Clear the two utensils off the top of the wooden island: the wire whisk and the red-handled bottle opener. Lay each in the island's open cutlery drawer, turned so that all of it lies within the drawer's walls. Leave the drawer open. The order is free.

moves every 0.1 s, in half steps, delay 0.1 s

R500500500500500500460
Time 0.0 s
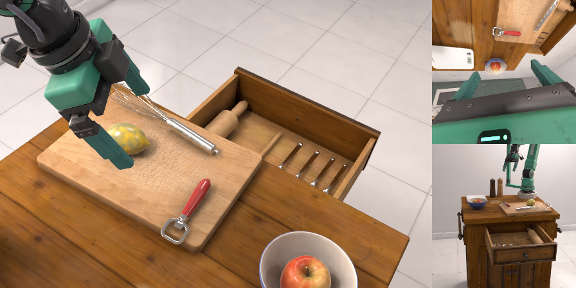C546 R482609363547588508506487599110

R502502504504506501460
R504506511510516501460
R506514524521532503460
R508520536534550503461
R510528546544564507500
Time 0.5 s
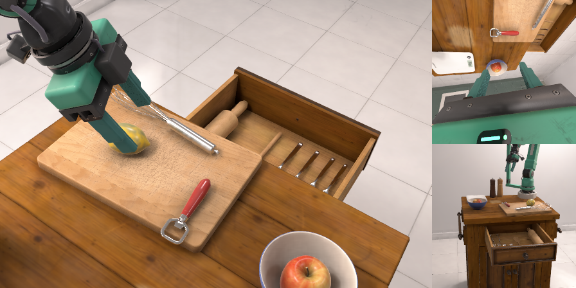C546 R482610365547588510516481597054

R510530552552574508500
R512532556555578511500
R512534556556580512500
R511534557556582515500
R511536557555582516500
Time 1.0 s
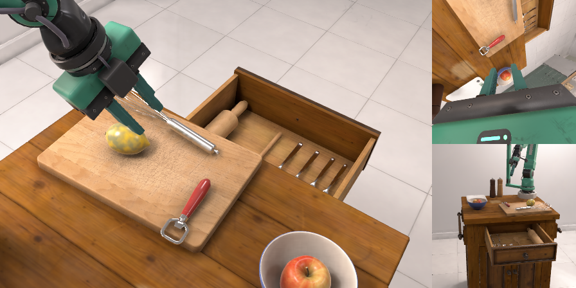C546 R485616375548586515560455565031

R511534557556582518500
R512536556555580519500
R512534556555580519500
R512536556554580521500
R512536556554582523500
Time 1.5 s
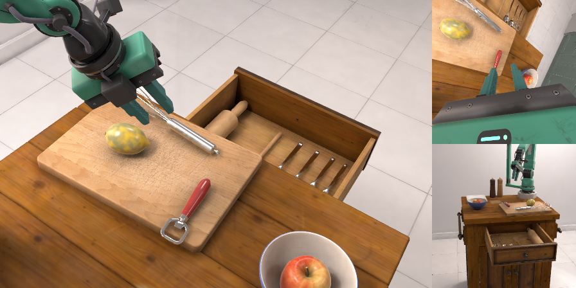C546 R487623386548585521587450505031

R512538556553582525500
R511538555553582525500
R511538555551580526500
R509538553551580526500
R511540555550582528500
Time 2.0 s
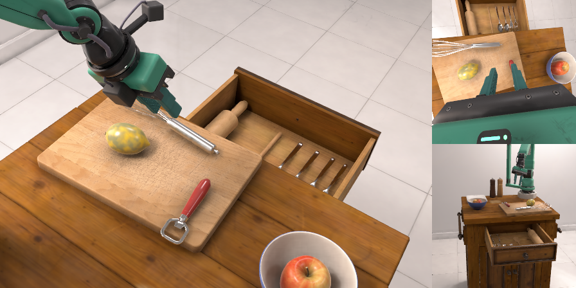C546 R490630396546585525578474444031

R510542552549582529500
R510544552547582531500
R512544550546582532500
R512546550545582534500
R510550549542584534500
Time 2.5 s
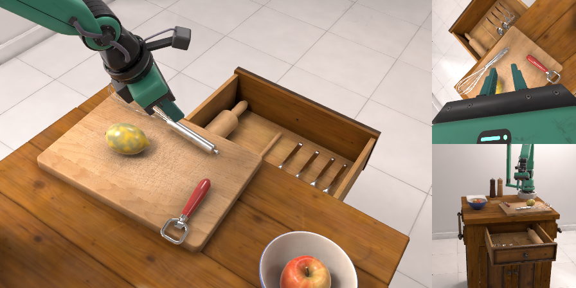C546 R492639406544586528537511408031

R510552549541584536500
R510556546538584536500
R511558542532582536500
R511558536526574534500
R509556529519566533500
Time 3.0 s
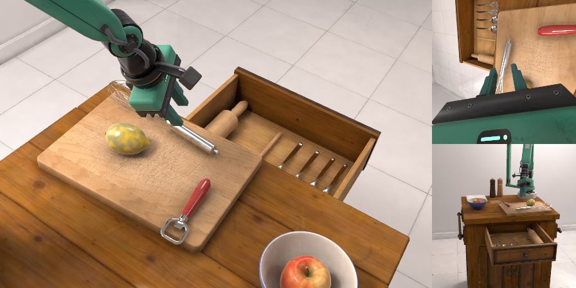C546 R495649415538589527477537410031

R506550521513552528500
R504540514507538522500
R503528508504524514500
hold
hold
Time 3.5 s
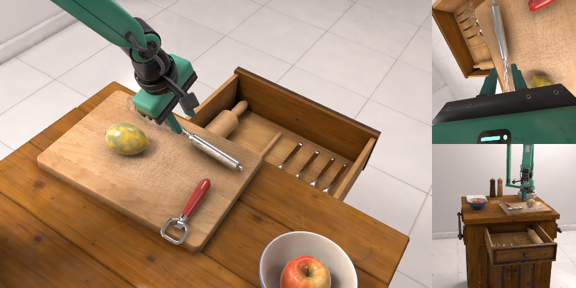C546 R496658418531592523445537425031

hold
hold
R504500493503502497500
R509500484505502491500
R518502473510506482500
R526506464514508478500
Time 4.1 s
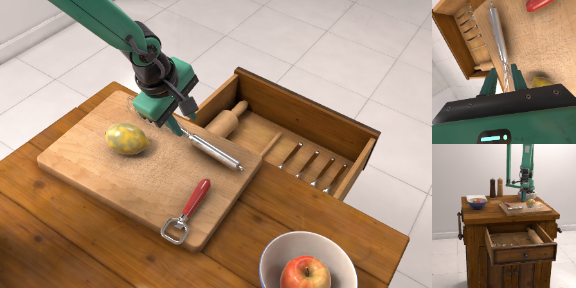C546 R497658417533591524445539426031

R533520468514508478500
R538534478512508481500
R538546493508504485500
R534546503
R526542507
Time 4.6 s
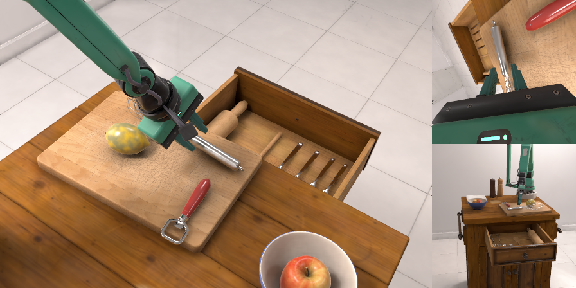C546 R503663413545584529447552432031

R519532509
R512520505
hold
hold
hold
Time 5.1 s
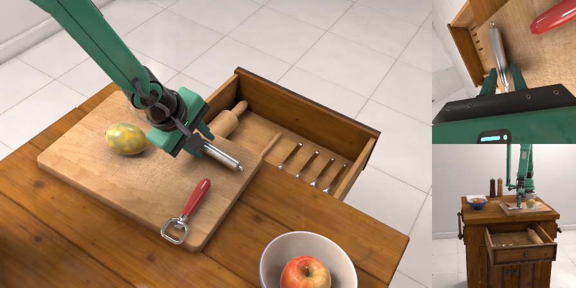C546 R506669414546584529448552433031

R500500500500500500469
hold
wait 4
R500498500
R500484503
R503464505500498500500
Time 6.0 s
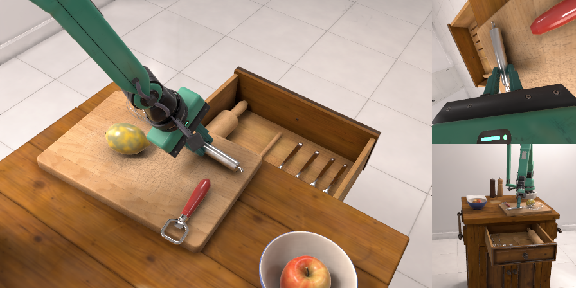C546 R506668414547584529448553433020

R510432519497490497500
R516410533494482492500
R526402552491472486500
R531410565489464482500
R536426574487460481500
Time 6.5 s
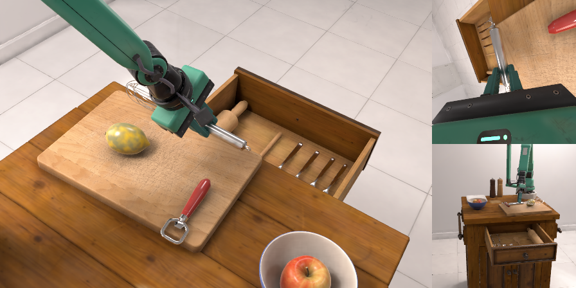C546 R508656418547583531455552428020

R538440578486458480500
R538454581484458478500
R538464581484458478500
R538472581486458477500
R536478583486458477500
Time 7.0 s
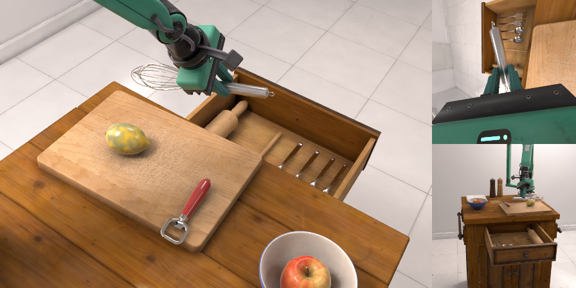C546 R516644433549580536484548414020

R538482581484458475500
R536484583484458475500
R538488581484460475500
R538494581484460475500
R538498578483460474500
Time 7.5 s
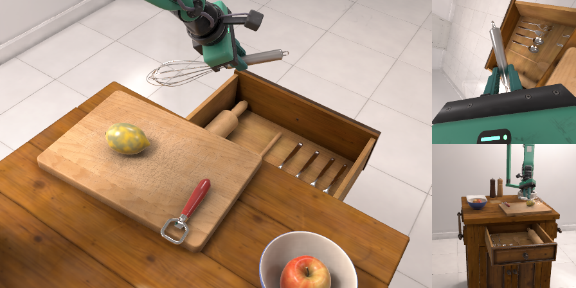C546 R523641449550576541517538409020

R536504577481460476500
R534510573481460476500
R533518572481462476500
R531526567479462476500
R530534563479462476500
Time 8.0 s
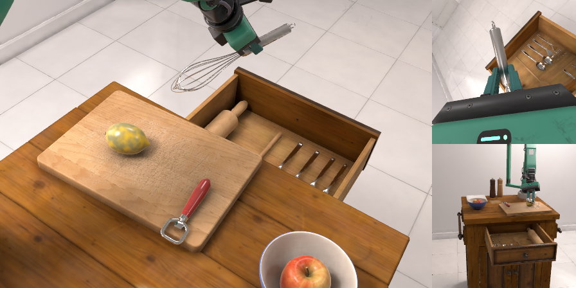C546 R531642464551573545546522414020

R528544559477462477500
R525554554476462479500
R523566547475464480500
R518574537476464482500
R513578528478470486500
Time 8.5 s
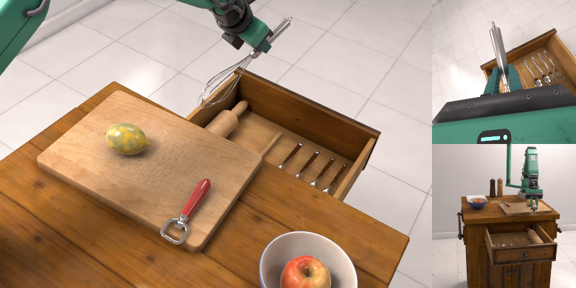C546 R536651475549573547568500427020

R508574521481474488500
R505562512485480492500
R502546507488486495500
R502528504
R502514501496496499500
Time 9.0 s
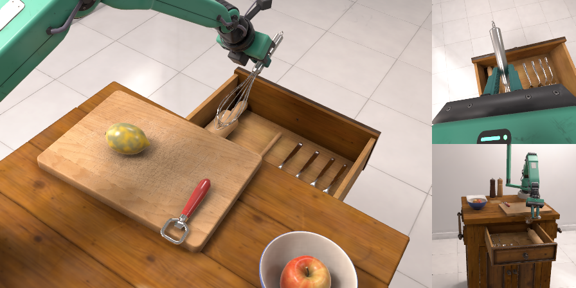C546 R538664479547575546579486441020

hold
hold
hold
R498516499499500502500
R497536497497500503500
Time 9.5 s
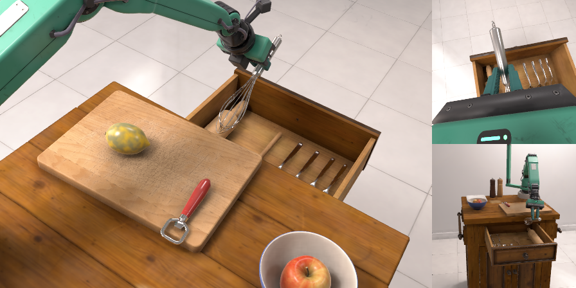C546 R538666480547576545580485443020

R495568493495500506500
R494592489491500511500
R489616482487502515500
R483628477483502520500
R477628469476502524500
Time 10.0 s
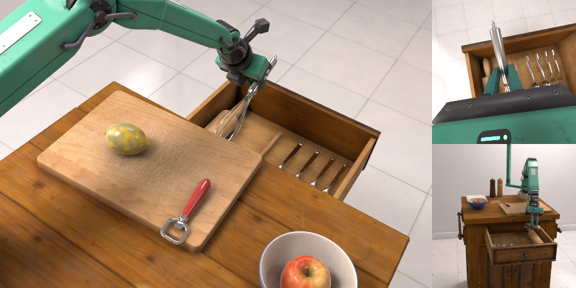C546 R537681478542581541581486443020

R472618462472502529500
R470606458469502532500
R469598457468502533500
R472594462472500529500
R477590469476500524500
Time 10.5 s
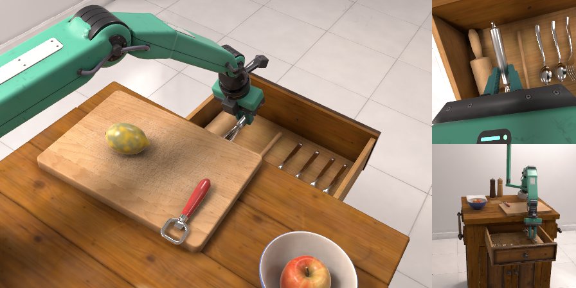C546 R532704470525594524583492444020

R484580478484500515500
R491568486491500511500
R495552493495500506500
R497540497
R498524499
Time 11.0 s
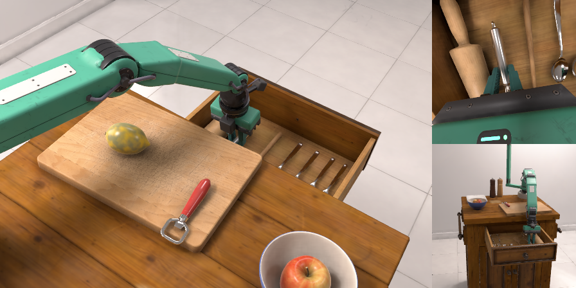C546 R529718467515598514583495445020

R498512499499500502500
hold
hold
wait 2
R500502500500500500510
R500502500500500500508
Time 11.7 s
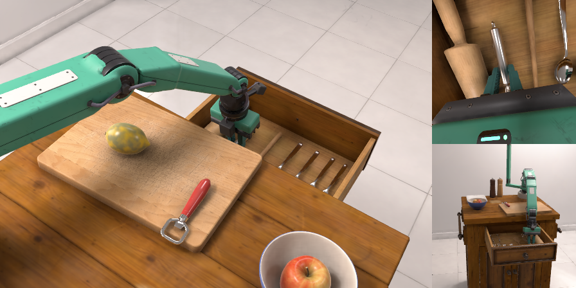C546 R529720467515598514583495445020

hold
hold
R500490500
R500474500
R502444501
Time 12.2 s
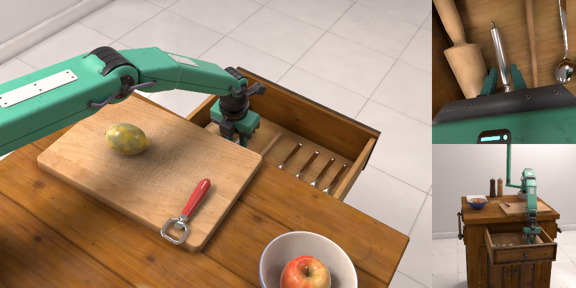C546 R529720467515598514583495445029

R502412501501500498500
R503384503504498495500
R505366504508496491500
R505356504512494486500
R505352504514494481500
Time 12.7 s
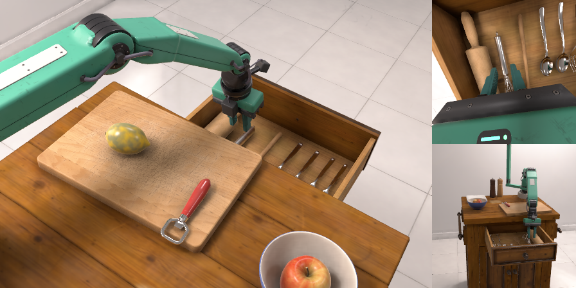C546 R529701467518597517584494446028

R505350504517492478500
R505348504521492473500
R503350500522490469500
R498352487523490467500
R489360467521490468500
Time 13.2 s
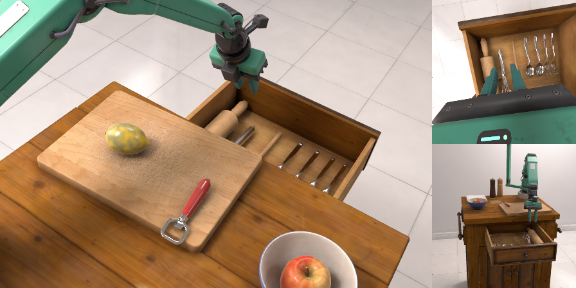C546 R530672468533589530585486449028

R478372440516490469500
R468392416511492472500
R459414395504494477500
R454434382500496482500
R449450373496498486500
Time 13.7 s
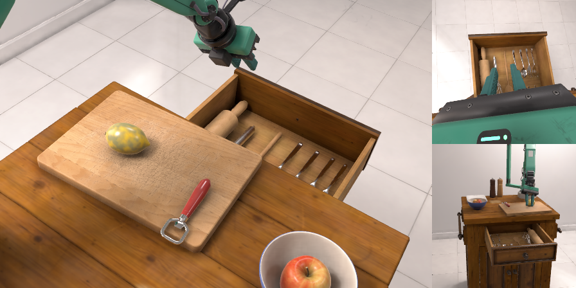C546 R525649454547578541584474452028

R446464367494500489500
R445476363492502493500
R446484362490504496500
R444490360489504498500
R446496359486506501500
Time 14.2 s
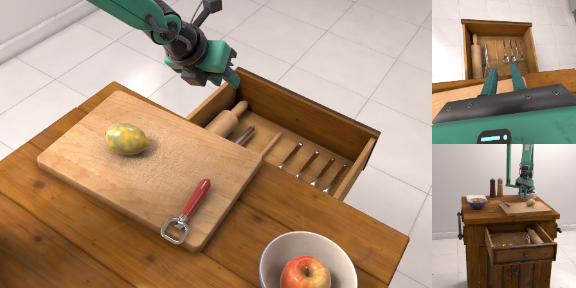C546 R514642429553576537582467453028

R446502359486506501500
R447510357485508505500
R448518356483510507500
R451530359479510511500
R456546365478508516500
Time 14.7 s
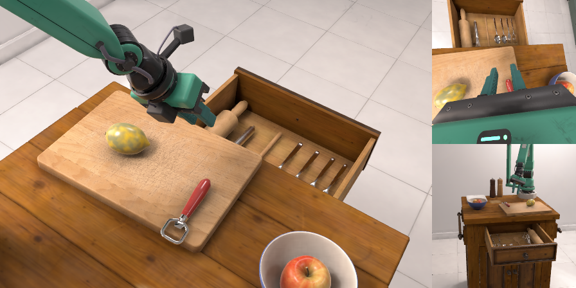C546 R504643402553580528580463453028

R466560385477506520500
R479572412479502524500
R489568443483500522500
R498558469487498518500
R502538483492498512500
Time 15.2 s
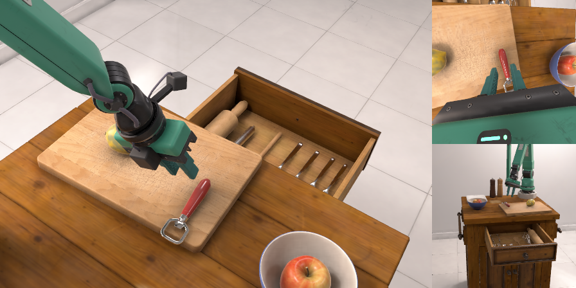C546 R498655383543589515584468455028

R502522491
R501510496
hold
hold
hold
R510516504500500500503
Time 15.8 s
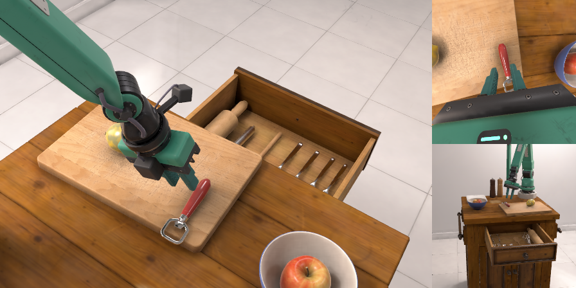C546 R498658382539591513585470457028

R519532506
R527548508
R529554509
R525550508
R519540506
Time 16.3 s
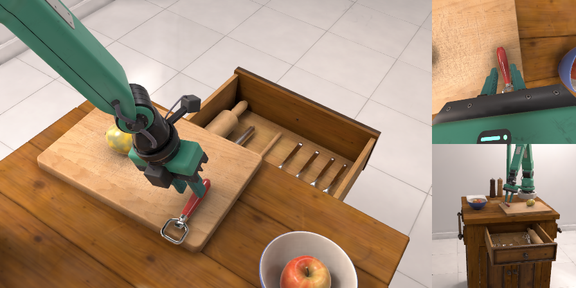C546 R502665383539591513585470457028

R512526505
hold
hold
hold
hold
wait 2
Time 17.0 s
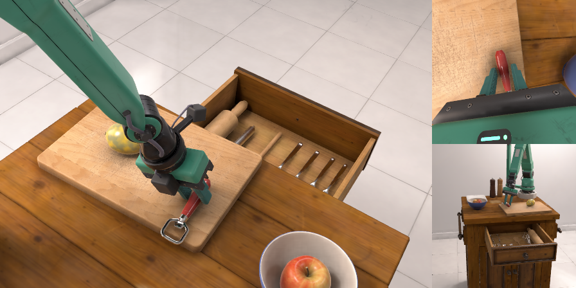C546 R504670384539591513585470457031

R500500500500500500469
hold
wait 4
R500490500
R502474501
R505446512
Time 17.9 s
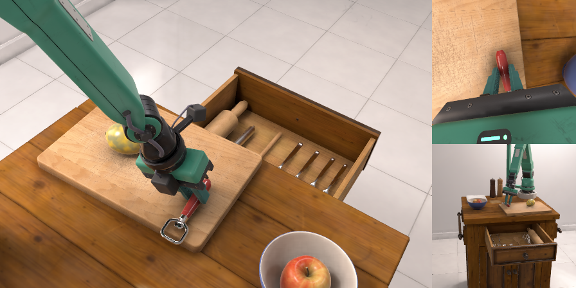C546 R504670384539591513585470457021

R513420530503498497500
R525406557507496495500
R535410584509496492500
R544424611514496491500
R551444627516496488500
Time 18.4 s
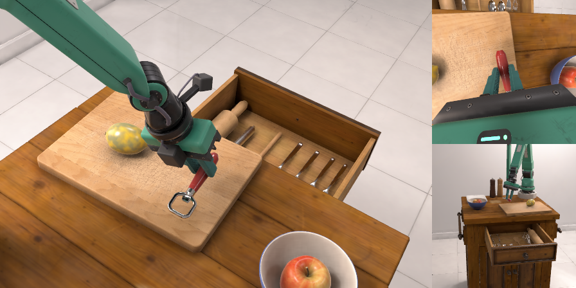C546 R507656391540590516585469457021

R554464638519498487500
R556480642521498489500
R556492645522500490500
R556502645522500490500
R555512644522502493500
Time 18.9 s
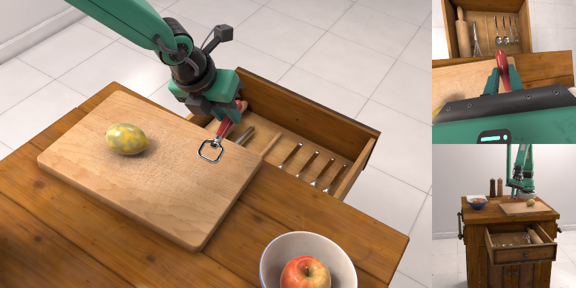C546 R518648416546584527583468455021

R556522642522502493500
R555536637520504496500
R557548632518504497500
R555562625518506500500
R553574618517506502500
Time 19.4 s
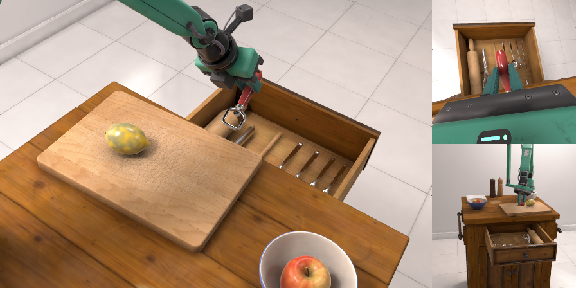C546 R529653443550578537581472449021

R552586607514506502500
R549596596512506505500
R542596580509506505500
R534590564506506505500
R526576547503504505500
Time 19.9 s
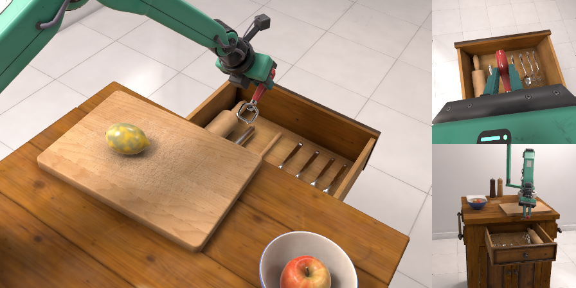C546 R539668464550576542580479444021

R519558533502504504500
R513540519
R506522508502502501500
R503510503
hold
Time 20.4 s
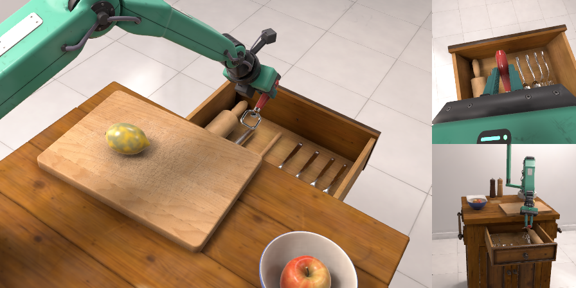C546 R543679471549577542579482441021

hold
hold
R500516497496500505500
R498536496491500511500
R497570492484500518500
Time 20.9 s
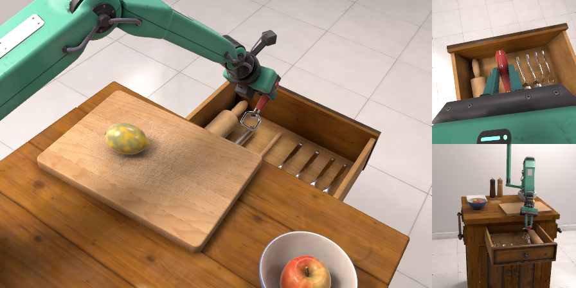C546 R543681471548577542579482441021

R494598489479500524500
R492624485475500529500
R491636486474500530500
R491632486475500529500
R488618489479500524500
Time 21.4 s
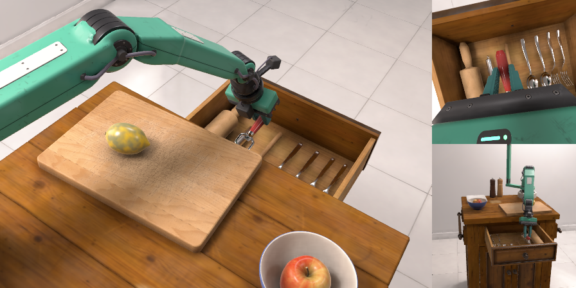C546 R542702468534590529582488444021

R489596491485500517500
R490576494489500512500
R493558496
R494542498496500505500
R496526499
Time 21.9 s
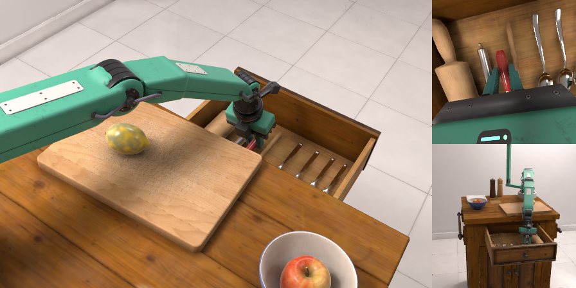C546 R540719467524595520583491445021

R497514500
hold
hold
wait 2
R500500500500500500510
R500500500500500500506
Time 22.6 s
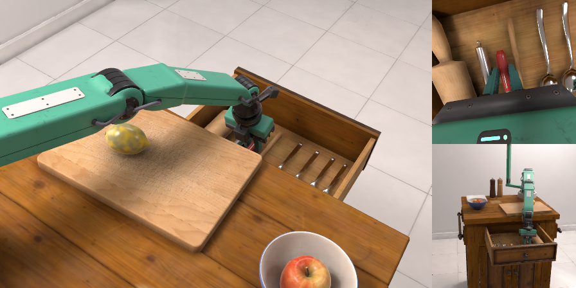C546 R540721467523595520583491445021

hold
hold
R502492501
R502476501
R500448500
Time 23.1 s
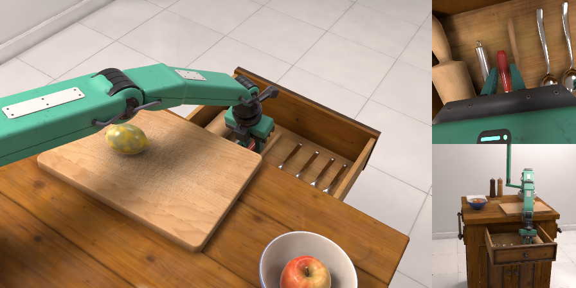C546 R540721467523595520583491445027

R498418499501502498500
R498392496504502495500
R497374495507502492500
R495366490509500489500
R494360489512500486500
